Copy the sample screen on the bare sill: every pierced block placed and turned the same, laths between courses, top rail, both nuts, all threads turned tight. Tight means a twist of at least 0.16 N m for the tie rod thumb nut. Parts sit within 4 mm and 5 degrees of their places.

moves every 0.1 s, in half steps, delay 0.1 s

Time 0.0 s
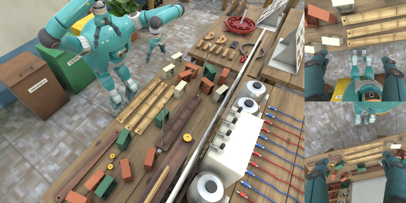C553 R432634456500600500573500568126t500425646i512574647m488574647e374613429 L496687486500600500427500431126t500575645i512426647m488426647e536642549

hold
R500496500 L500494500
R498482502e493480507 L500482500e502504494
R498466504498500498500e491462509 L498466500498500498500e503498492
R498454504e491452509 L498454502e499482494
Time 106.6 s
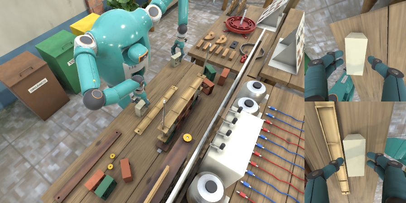C553 R473735424503600509418498558056t500463645i512536647m488536647e429648364 L543736547492600497562503422058t500540646i512465647m488464647e540610581

Lt500488500i500510500m500511500
L500502500t500489500i500505500m500504500
L500504500t500495500i500505500m500505500
Lt500497499i500503499
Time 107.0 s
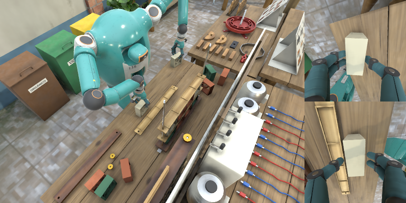C553 R472735424503600509418498558056t500463645i512536647m488536647e429648364 L543736547492600497562503422041t500530646i512472647m488472647e540610581

L500504500500498500500t500489497i500510498m500510498
Lt500480493i500516495m500516495
L500500498t500477492i500518495m500518495
L500496498t500477492i500518495m500518495
L502484498500502500500
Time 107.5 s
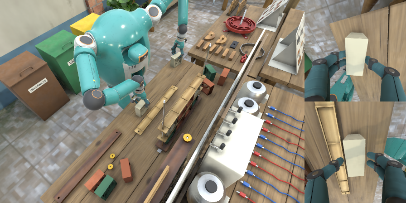C553 R472735424503600509418498558056t500463645i512536647m488536647e429648364 L543736547492600497563503422038t500528645i512473646m488473646e540610581

L502474496500504500500
L509470485500514500500
L521468468500528500500
L535458445498548500500
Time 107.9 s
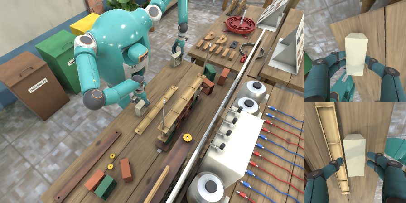C553 R472735424503600509418498558056t500463645i512536647m488536647e429648364 L544732545492600498559503419038t500528645i512473646m488473646e537608582

L542446425498566500500
L542436407498578500500
L539428397498584500500
L531424394496588502500
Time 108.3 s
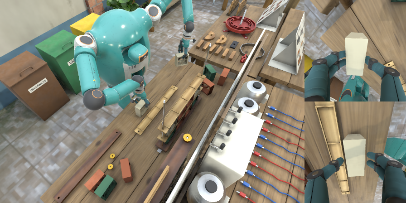C553 R473735424503600509418498558056t500463645i512536647m488536647e429648364 L552721530491600500518502402038t500528645i512473646m488473646e541609580

L523424392496588502500
L509424390498584502500
L497424389500582502500
L489424389500580502500
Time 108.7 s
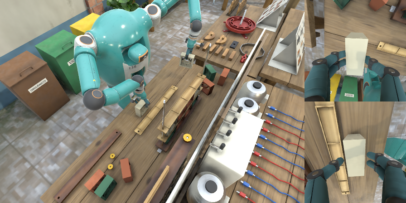C553 R473735424503600509418498558056t500463645i512536647m488536647e429648364 L557704507491600504455500410038t500528645i512473646m488473646e552613571

L483424390498578502500e556500406
L475426390498578504500
L473428389500576502500
L473432389500574502500
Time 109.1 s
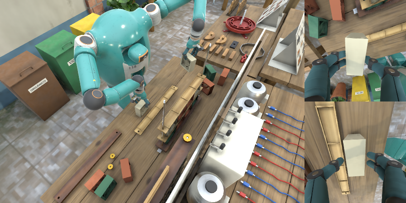C553 R473735424503600509418498558056t500463645i512536647m488536647e429647364 L553688483494599508413499451038t500528645i512473646m488473646e564614551

L478434386500574502500
L486440384502576504500
L496448385502574502500
L517464395500568502500e495494397
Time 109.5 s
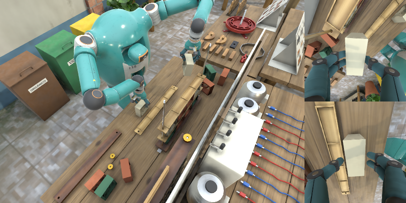C553 R473735424503600509418498558056t500463645i512536647m488536647e429647364 L548674459498599512400497506038t500528645i512473646m488473646e570613524

L538480407500560502500e491500415
L552494428500546500500e493510437
L555504446500534500500e496512457
L543512467500520500500
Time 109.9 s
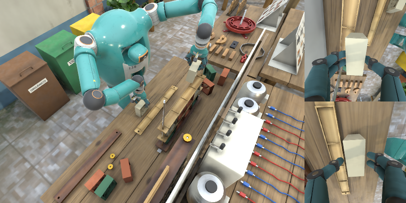C553 R473735424503600509418498558056t500463645i512536647m488536647e429648364 L555669439502599513412495548038t500528645i512473646m488473646e569614505

L523514486
L508506497498502498500
hold
hold
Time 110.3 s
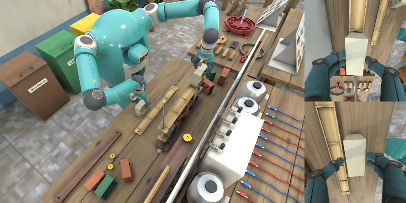C553 R473735424503600509418498558056t500463645i512536647m488536647e429648364 L561671434503599513417495555038t500528645i512473646m488473646e569616501

L500504500
L498508500
L498508500500500502500
L500506500
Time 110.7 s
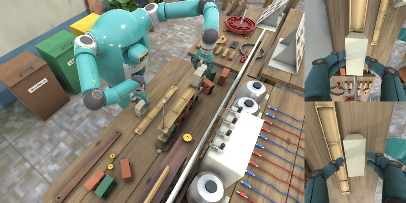C553 R473735424503600509418498558056t500463645i512536647m488536647e429648364 L561672434503599512417496556038t500528645i512473646m488473646e569616502

L500502496
L501500492
L498502496496502498500
L496506504492502495500
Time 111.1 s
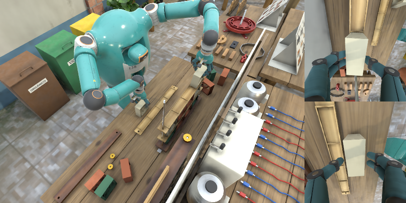C553 R473735424503600509418498558056t500463645i512536647m488536647e429648364 L561674433502599512417495556038t500528645i512473646m488473646e569617501

L493506511491500493500
L493506513491500493500
hold
L500502502498500500500
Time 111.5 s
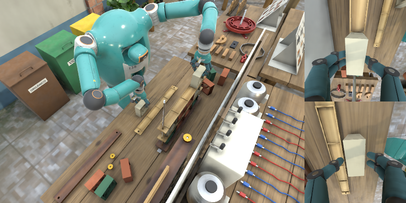C553 R473735424503600509418498558056t500463645i512536647m488536647e429648364 L560675435507600506418502557038t500528645i512473646m488473646e570617505

L500502500
hold
Rt500504501i500496500m500495500 Lt500483495i500514496m500514496
Rt500512501i500488500m500488500 Lt500494499i500505499m500505499
R500502500t500512500m500488500 Lt500501500i500499500m500499500
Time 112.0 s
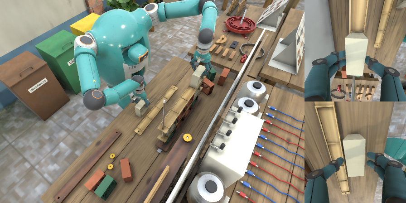C553 R472735424503600509418497558056t500463645i512536647m488536647e429648364 L560675435507600505418503556038t500528645i512473646m488473646e570617506

Rt500506499i500495499m500495499 L500500500t500502500i500498500m500498500
R500504500t500512496i500490497m500490497 L500496500t500503500i500497500m500497500
Rt500521492i500484495m500484495 L500482500t500504500i500496500m500496500
Rt500522492i500483495m500483495 L502464502t500507500i500493500m500493500
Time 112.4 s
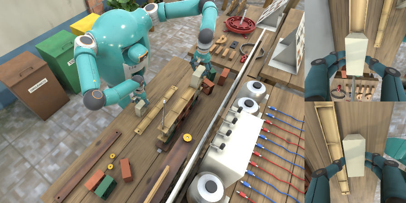C553 R472735424503600509418498558040t500471646i512528647m488528647e429648364 L560675435507600505418503557043t500531645i512471646m488471646e570617506

R500500498t500523492i500482495m500482495 L505450508498494500500t500505500
R500494500 L512442519500486500500i500496500
R500484498500498500500 L527440540500472500500
R502470498502494500500 L539442561500456500500
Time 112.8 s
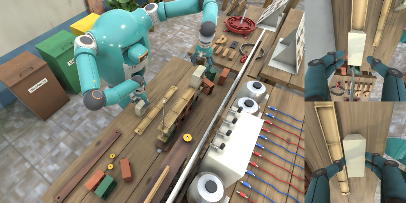C553 R472735424503600509418497558038t500472645i512527646m488527646e429648364 L560667436507600505416503554054t500536645i512465646m488465646e569613508

R511462493502480500500e504458498 L550456576500444500500e496476570
R517454485500460500500 L555476581502438500500e496484572
R528438472500436500500 L561500581502430500500e496498572
R535422465502418502500 L566524580500422500500e498510570
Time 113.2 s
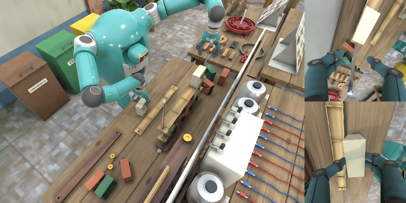C553 R474728422502600510410497544038t500472645i512527646m488527646e429640363 L571656452504600507401503517055t500537645i512464646m488464646e569608523

R543410462502408502500 L566546570500416500500e497514562
R541410461502404504500 L565570558502414500500
R546400456500398502500 L568580550500410498500
R546400454500394502500 L568594546500406500500
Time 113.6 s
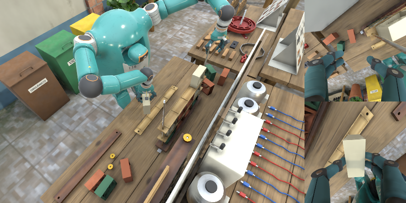C553 R482710414494599509402496481038t500472645i512527646m488527646e432625365 L585665467499600508410502457055t500537645i512464646m488464646e568611535

R548396454500392502500 L571596544500402500500
R550392452498390504500 L573598542500400500500
R550394450498390504500 L571598540500402498500
R553396444498390502500 L571600538500402498500e506530497
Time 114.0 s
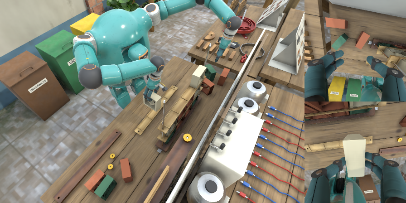C553 R492688404488599500445494417038t500472645i512527646m488527646e435615368 L600686476492600505461502408055t500537645i512464646m488464646e569619539

R554416434498392500500 L571600538500400498500
R552442426496392500500 L571598538500400498500
R551472420496392500500e510502503 L567596538500404500500
R549490420496396500500e506508501 L563592533500410498500
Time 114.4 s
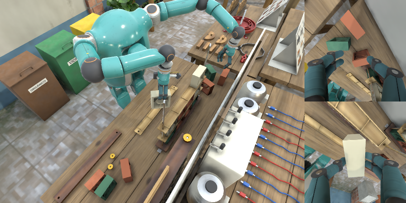C553 R504670390492599490521492403038t500472645i512527646m488527646e438611371 L616707485490600499534503406055t500537645i512464646m488464646e571627537

R542502431496412500500e502514496 L554578527500426498500
R531504446496430498500e500514496 L543558520500442498500
R519510465498454500500e498514496 L527540512500462498500
R510508481498476500500e498508498 L513524507500480498500
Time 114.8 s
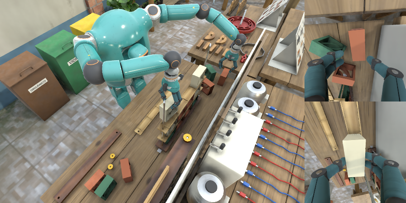C553 R513670375501599485576489436038t500472645i512527646m488527646e439614370 L627724491491599494579503439055t500537645i512464646m488464646e573639531

R502508494e500504498 L504516504500492500500
Re498500500
R500498502500500498500
hold
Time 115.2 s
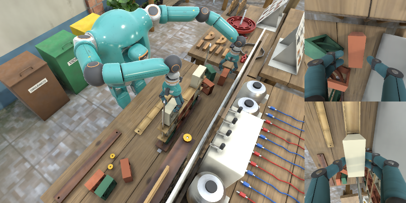C553 R514671372503599484582489445038t500472645i512527646m488527646e439615370 L629728491492599493585503447055t500537645i512464646m488464646e573641529

hold
hold
R500502498498500502500 L502510498
R498508498 L502520498500500498500
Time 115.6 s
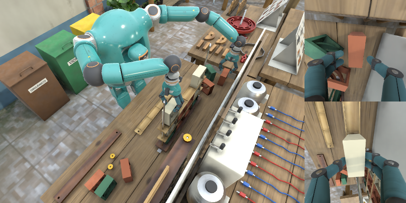C553 R514672372504599484582488445038t500472645i512527646m488527646e439615370 L629728491492599493585503447055t500537645i512464646m488464646e573641529

R498510498 L500528500
R498506500 L500526500
R500502504 L500520500
R499502508 L500514500
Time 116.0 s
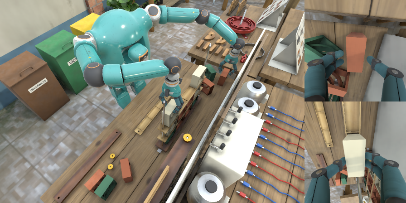C553 R514674372503599483583488445038t500472645i512527646m488527646e439616369 L630733491493600493585502447055t500537645i512464646m488464646e573645528

R501502506504502502500 L500508500
R502504498508502505500
R505506490510500505500
R505508488510500505500 L500500502
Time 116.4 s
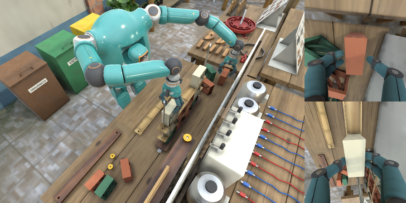C553 R514675373501599486582491444038t500472645i512527646m488527646e440617370 L630735491493600493585502447055t500537645i512464646m488464646e573646527

hold
R502502498502500502500
hold
hold
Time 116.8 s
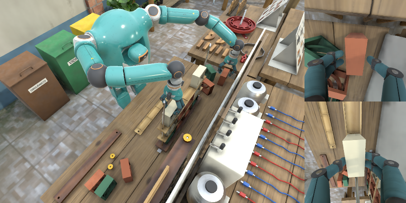C553 R515675371499600490582496444038t500472645i512527646m488527646e441618370 L630735491493600493585502447055t500537645i512464646m488464646e573646527

R500504500t500517495i500486496m500486496 Lt500496500i500504500m500504500
R500502500t500506499i500495499m500495499 L500502498t500488500i500512500m500512500
Rt500499500i500501500m500501500
R500496498t500498500i500502500m500502500 L502502500t500497500i500503500m500503500
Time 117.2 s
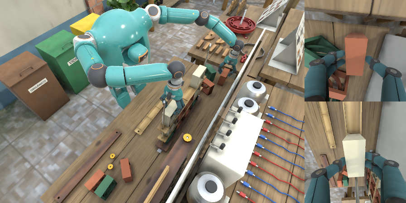C553 R515675371498600491582496444039t500471645i512528646m488528646e442618370 L629735491493600493585502447043t500531645i512470647m488470647e573646527

R500478498500502500500t500497500i500503500m500503500 L502502500t500491497i500507498m500506498
R496456496500504500500t500497500i500504500m500504500 Lt500482494i500513496m500513496
R484432481500520500500t500487500i500512500m500512500 L500498500t500478492i500517495m500517495
R469422461500540500500t500480500i500519500m500519500 L500492500t500480493
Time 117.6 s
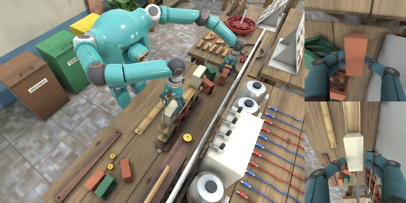C553 R514669370498600491581496441046t500468645i512531646m488531646e441616371 L630735491493600493585502447039t500528645i512472646m488472646e573647527

R453432444500560500500t500475500i500525500m500525500 L500472500t500478493i500518495m500518495
R438452431502574500500t500479500i500523500m500523500 L498446500
R426472420502586498500t500486500i500517500m500516500 L492424499
R423490417500594498500t500491500i500509500 L484410497
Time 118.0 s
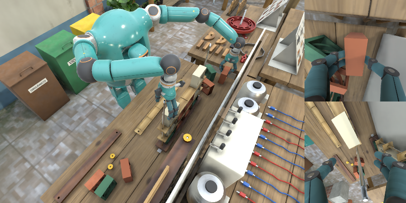C553 R505657360495600493552497414093t500444646i512554647m488554647e434610369 L629730491493600493585502447038t500527645i512472646m488472646e573643529

R417508419500602500500t500495500m500504500e439498483 L470396493
R414522423500606498500e435504483 L454388492500500502500
R415540433500608498500t500499500e431514482 L439390489
R417556443500608498500e429520484 L427396486500502502500
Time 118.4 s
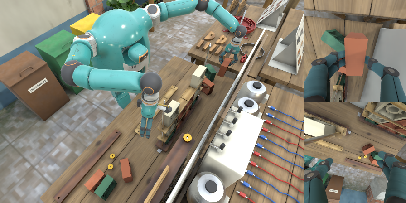C553 R486658340494600500470498405111t500435646i512563647m488563647e421610365 L622706490493600494585502447038t500528645i512472646m488472646e571628539

R418570453500610498500t500501500 L413408481500502504500
R419572457498610498500 L404410478500502504500
R421578459498610500500 L396418473
R423578461498608500500 L392426469502502504500
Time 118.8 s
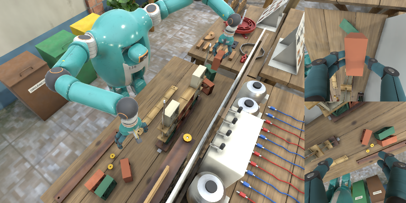C553 R469673330498600504410500456110t500436646i512563647m488563647e405615362 L603686486492599494584503446038t500528645i512472646m488472646e566617550

R423578461496610500500 L389434463
R425576462496610500500e446516503 L385440458500502504500
R425574464498608500500e453514506 L386448452499502506500e499478490
R425574464498608500500 L388456446
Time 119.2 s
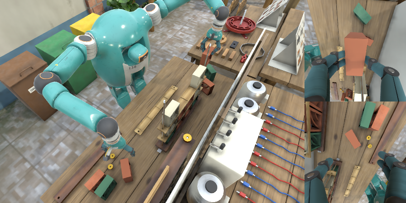C553 R452690322501600504407500535110t500436646i512563647m488563647e393620362 L579673478491599494583505445038t500528645i512472646m488472646e563613554

R425574462498610502500 L393464441
R427578464498610502500 L401472437502502504500
R427572462498608502500 L415478435
R427572464498608502500 L422482431e516486427
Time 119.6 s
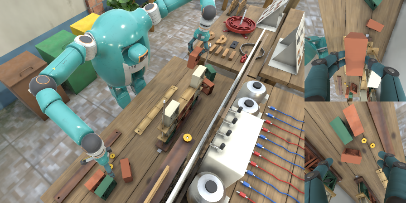C553 R436706313503600501462500592110t500436646i512563647m488563647e385625363 L557666466489599495583507444038t500528645i512472646m488472646e565609546

R429570464498606502500 L424490423500500504500e513484415
R431566464498602504500 L427494414e508484400
R444556469500586502500 L430500400500502502500e504490384
R458544476500568502500 L437506388e497496373
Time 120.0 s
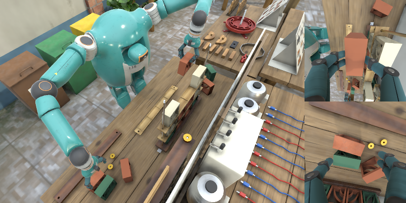C553 R421721305502600499537500593110t500436646i512563647m488563647e383631363 L540665449487599496582508444038t500528645i512472646m488472646e568606527

R473532486500544502500 L458516380500502502500e489508373
R487520493500522500500 L482518382e482514386
R494506498498508500500 L515514399498500504500e483518414
R498504502 L541514423e489522441
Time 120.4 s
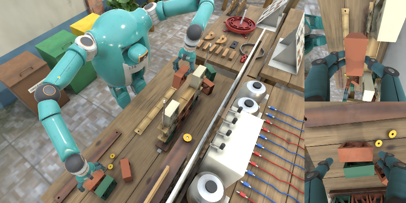C553 R416727302502600499561499579110t500436646i512563647m488563647e384635362 L533668424486599496582509443038t500528645i512472646m488472646e565607500

L558510451498502502500e495522467
L561504469e497516484
L545506486e501512494
L525512494500500500500e502510496
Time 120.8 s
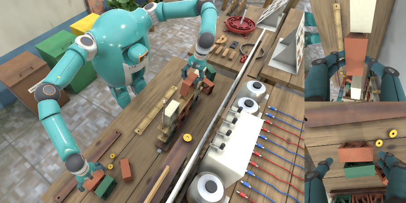C553 R417727302501600499561500579110t500436646i512563647m488563647e384635362 L543670414484599496581510442038t500528645i512472646m488472646e564611491

L510504499e502502500
L504500500
hold
hold
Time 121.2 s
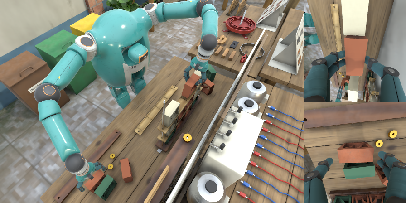C553 R416727303501600499561500579110t500436646i512563647m488563647e384635362 L546672413484599496581510442038t500528645i512472646m488472646e564613490

R500522500502500500500 L498502500
R502542502 L498508498498500502500
R502544502 L498510498
R500530500 L500506500
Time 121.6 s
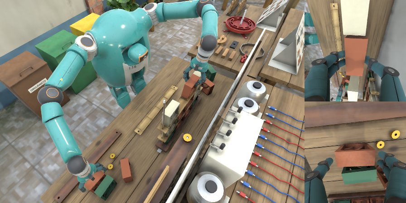C553 R417733303501600500561499579110t500436646i512563647m488563647e386639362 L546673413484599495581510442038t500528645i512472646m488472646e564613490

R500520500 L504502502
R500514500 L508502503
R500508500 L504502502498500496500
R500504500 L496506502499500492500
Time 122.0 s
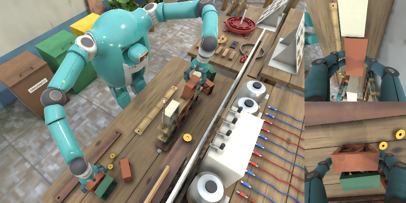C553 R417737303501600500561500579110t500436646i512563647m488563647e388642362 L547674413484599494581510442038t500528645i512472646m488472646e565614491

L488506501499498488500
L486506501497498488500
L490504501
hold
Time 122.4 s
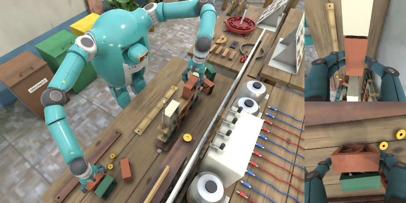C553 R417737303501600500561500579110t500436646i512563647m488563647e388642362 L545676413492599493582502443038t500528645i512472646m488472646e564613491

hold
Rt500508500i500492500m500493500 Lt500489497i500509498m500509498
R500502500t500511500i500489500m500489500 Lt500501500i500501500m500501500
Rm500489500 Lt500502500i500499500m500499500
R500502500t500503501i500498501m500498501 L500496500t500502500i500497500m500497500
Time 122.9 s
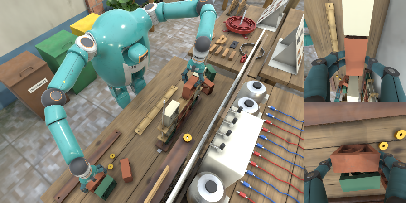C553 R417737303501600500561500579099t500442646i512558647m488558647e388642362 L545676413492599493582502443039t500529645i512472646m488472646e564612491

R500502498t500512501i500492501m500493501 L500486500t500503500i500496500m500496500
Rt500522501i500484502m500485502 L500474502i500496500m500496500
R500500500t500522500i500482501m500483501 L501472508i500498500m500498500
R500496500t500524499i500479500m500480500 L502474518t500502500i500499500m500499500
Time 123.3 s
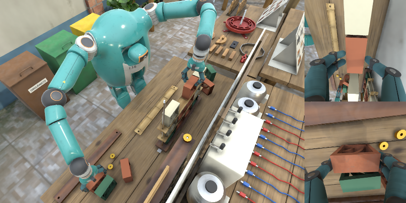C553 R417737303501600500561500579096t500444646i512557647m488557647e388643362 L544674413492599493582502443045t500531645i512469646m488469646e564611491

R500486500 L505472533i500499500m500499500
R502474504 L506468551500502498500
R511468517 L505472579t500501500
R519468538e480458504 L504480601500502500500
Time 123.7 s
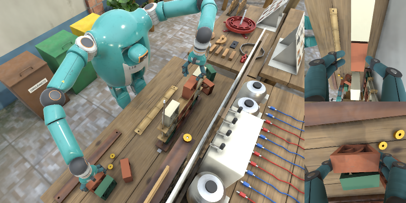C553 R417736303501600500561499579094t500444646i512556647m488556647e387641362 L545668418492599493582502443049t500533645i512467646m488468646e565608498

R530468555e475452508 L501490608502504502500
R536466567e475452510 L499496602
R546466578 L499500580
R555464587502498500500 L499500554
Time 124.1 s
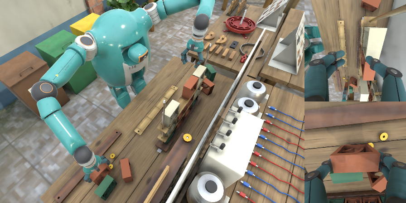C553 R423729314501600499561500579094t500444646i512556647m488556647e382631363 L546664442492599493580502441050t500534645i512467646m488467646e568606519

R564468594 L500502526
R572472594500498500500
R579480591500496498500
R581490585
